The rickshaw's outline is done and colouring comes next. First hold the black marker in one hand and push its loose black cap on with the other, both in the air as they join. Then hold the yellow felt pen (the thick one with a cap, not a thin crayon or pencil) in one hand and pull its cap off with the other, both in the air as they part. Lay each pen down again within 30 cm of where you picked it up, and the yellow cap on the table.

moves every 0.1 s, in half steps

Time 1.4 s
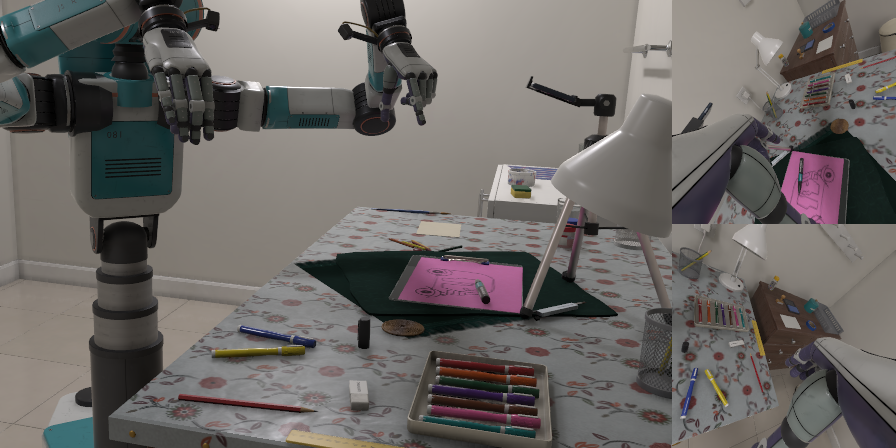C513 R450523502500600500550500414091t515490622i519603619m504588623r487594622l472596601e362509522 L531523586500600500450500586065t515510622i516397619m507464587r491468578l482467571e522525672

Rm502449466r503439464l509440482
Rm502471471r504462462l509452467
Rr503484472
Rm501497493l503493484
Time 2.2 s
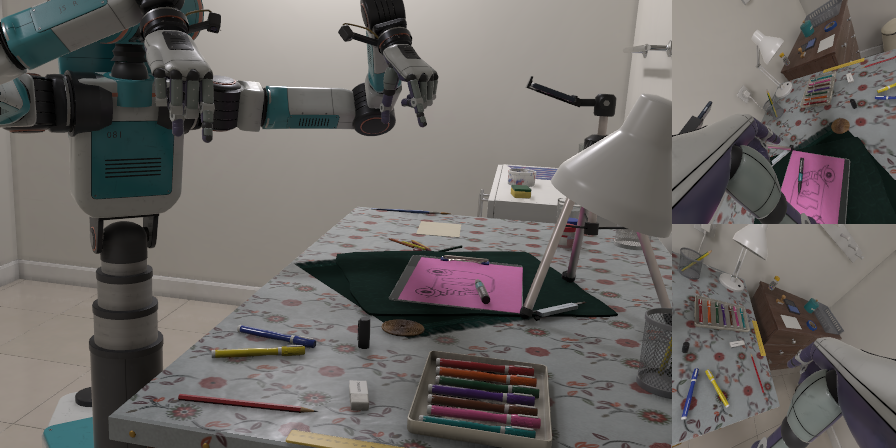C513 R452524502501600500550500414061t515493622i516601619m507536586r491532578l481532571e363510522 L532524585500600500448500585061t515507622i516399619m507464586r492469578l482468571e522525672

R541540504504500495500t500503500i499497501 L526542489500482500500t500497500i499503501
R554554505505500493500t500501499i499497501m500500501 L533556485500476500500t500499499i499503501m500500501
R562562508506500490500t500503499 L540566481500470500500t500497499
R566566506506500490500t500503499i500495501 L542570480499468498500t500497499i500505501
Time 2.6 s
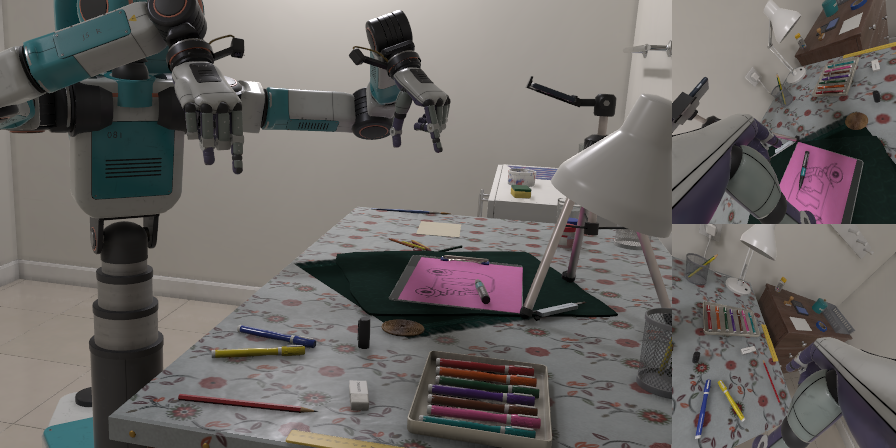C513 R463535502506600504550501414055t515497622i515596621m506536587r491532578l482533570e370516522 L539536581499600500433499575054t515503622i515404621m506464587r492468578l482468571e522528672

R565568508506500490500t500505500i500495501 L540572481499468498500t500495500i500505501
R568566509505500488500t500505500e540536509 L540570481499468498500t500495500
R571568507505500488500t500505500i500499500e542534513 L544572481500468500500t500495500i500504499
R571568507506500490500t500504500i500497501 L546572480500468500500t500496499i500507493
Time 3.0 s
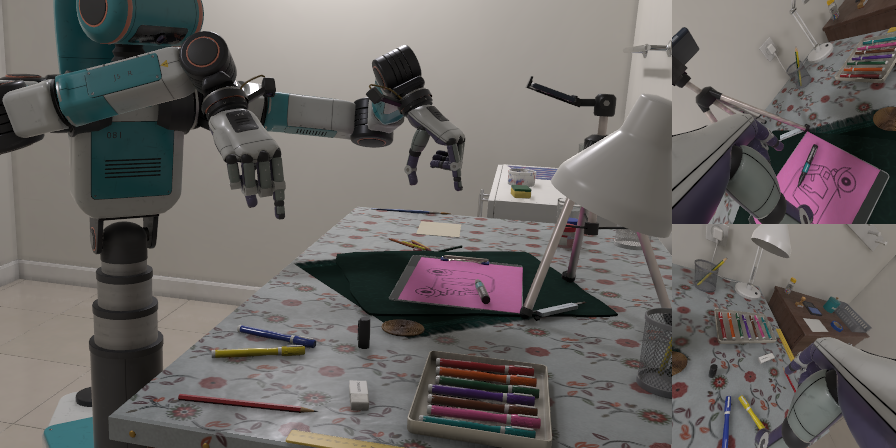C513 R478550504513599508550501413047t515502622i515592622m506536587r491532578l482533570e379524524 L548552576499600500418499557046t515498622i515409622m506464587r492468578l482468571e522533668

R570566508506500490500t500504500i500494501 L544570481499468498500t500496497
R570566508505500488500t500507500i500493501 L542570480499468498500t500494492i500504493
R568568505505500488500t500508500i500499500 L541570479500468500500i500504493
R566570501506500490500t501516499i501486501m500499498r500499498l501500499 L540572474502468499500t500494490i500504493
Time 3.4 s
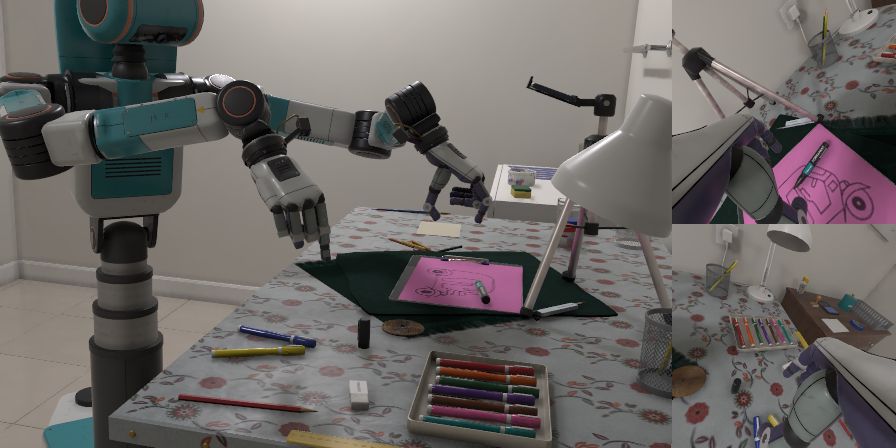C513 R495565505521597513551501414037t515509622i515586623m506536587r491532578l482533570e390533529 L558568572499600500406499534036t515491615i515416613m506464587r492468578l482468571e522540661

R565568504504500491500t500497500i500494500m500501500r500499500l501500500 L541570476501468497500t500494492i501504493e496528454
R562562508503502489500t500496500i500494500m500501500 L539566480499472498500t500494494i501504495e495522456
R556554504504502491500t499497501l500500501 L536558482499474498500t501494496i501504497
R542542501503500494500t500505500 L526544485499480498500i501504499
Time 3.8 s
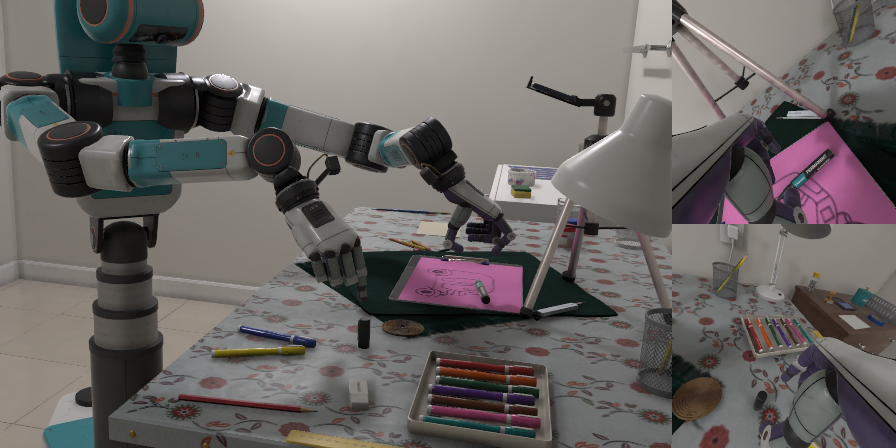C513 R507578506527595516550500414032t515510622i516578623m506537587r491531579l482532570e402540537 L566581568499600500401499515027t516484607i516421606m506464587r492468578l482468571e521545650

R527526503501500495500t500507500i500491500m500499499r500500498l501500500e523502516 L515528494500488500500t500496499i500503499m500500499
R514512504t502520496i502478497m500498496r500499496l501499497e510496506 L507512500500494500500t501490498i502510497m500501497r500501497l501501497
Rt500501500i500502500m500500501r500500499l500500501e504496502 L502502499t500499500i500501500m500499500r499500500l501500500
Rt499498500i499509500 Lt501494498i501506498m500500498r500501498l501500499
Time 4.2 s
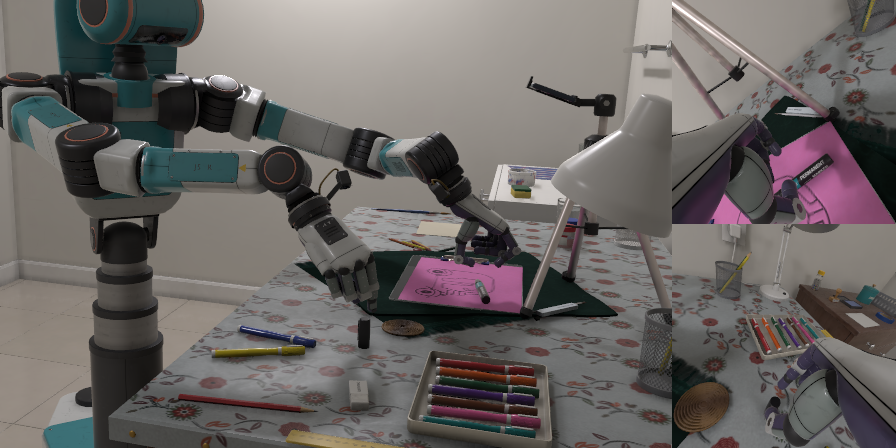C513 R512583506529594517550500414010t516525621i517565622m506536585r491530577l482532569e405540540 L569587566499600500400499507014t517476605i518429604m506464585r492469577l482468569e520547647

Rm500501502l500501502 Lt500503500i499496501m500499502r500500501l500499502
Lt500503500
Rt500499500
hold
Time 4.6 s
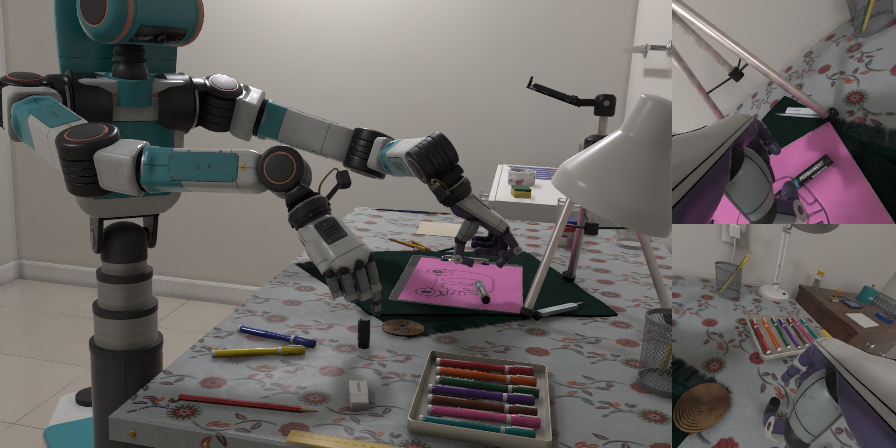C513 R512583506529594517550500414024t515518622i515577623m506537587r491531578l481532570e405540540 L569587566500600500400500507019t517478605i517426605m506464587r492469578l482468570e520547647

R500498500
L501498502
hold
hold
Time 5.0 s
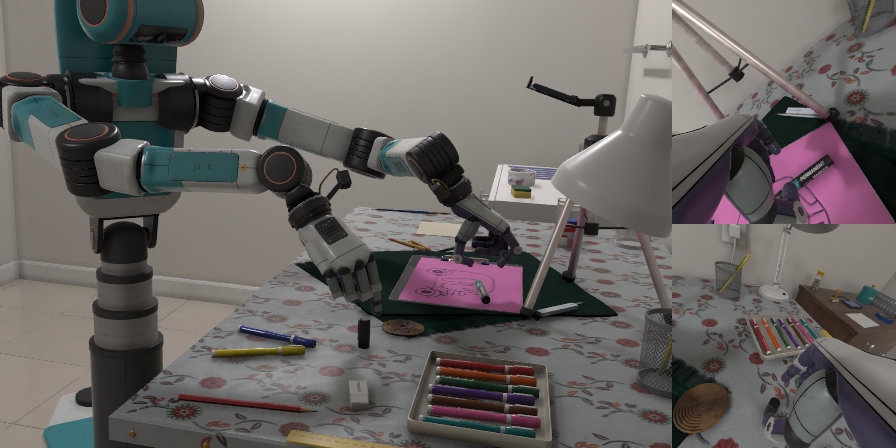C513 R512583506529594517550500414025t515517622i515578623m506537587r491531578l482532570e405540540 L569587566500600500400500507020t517480605i517425605m506464587r492469578l482467570e520547647

Ri500499500
R498502501t500503500i500497500 L498502501t500497499i500503501
R498506501t501508499i501491500m500499499r500500499l501500500e499498498 L498510501499498498500t500495499i500505499m500501499r500500499l501500499
R498516501t500501500i500499500m500499500r500501500l501500501e499498498 L498520501t500499499i500501500m500500499r499500500l501500500
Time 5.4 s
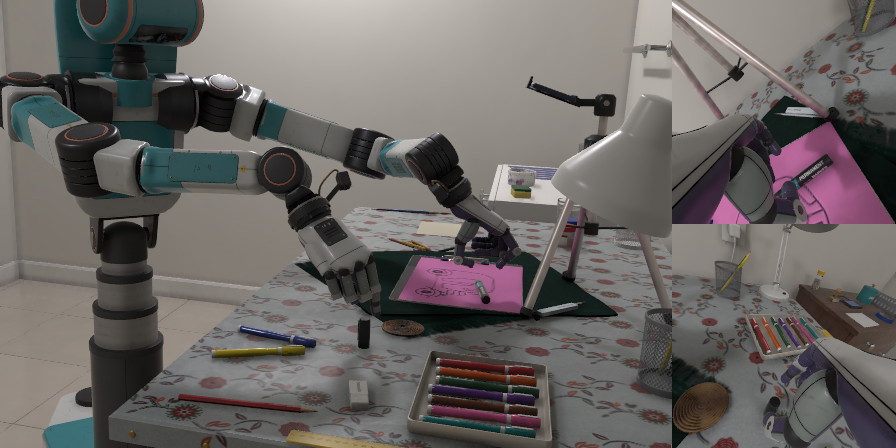C513 R512584506529594517550500414020t515520622i515574623m506536586r491531578l482532570e405540539 L569588566500600500400500507017t517477605i517427605m506464587r492469578l482467570e520548647

R500522500t500502500i500498500r500501500e498500501 L500528500t500498499i500502500m499500500
R500528500t499502501i499499500m500500501r500499500e499502503 L501532502t501496499i501505499m500500499r500500499
R498530501r500499500e501500502 L499534503t501487496i502514494m500501496r501501496l501501497
R498526504t501509498i501491499m500500499r500499498l500500499e500504500 L498530504t500499500i500501500m500500501r500500499l500500501
